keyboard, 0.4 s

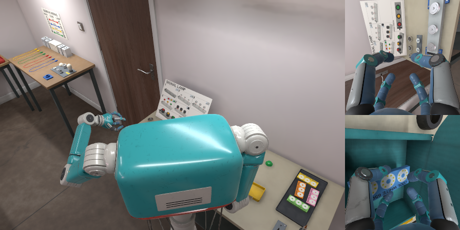R 117 1146 884, 32 87 37, 93 -35 3, 42, tips 0 -35 123, 20 0 119, 0 20 119, -35 0 123. L -362 922 1043, 63 58 53, 15 57 -81, 44, tips 0 29 123, 29 0 123, 0 -29 123, -29 0 123. Base. Camera 1237, -4 65 76, 100 7 0

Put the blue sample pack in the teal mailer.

R> d5 f50 w4 j1 x15
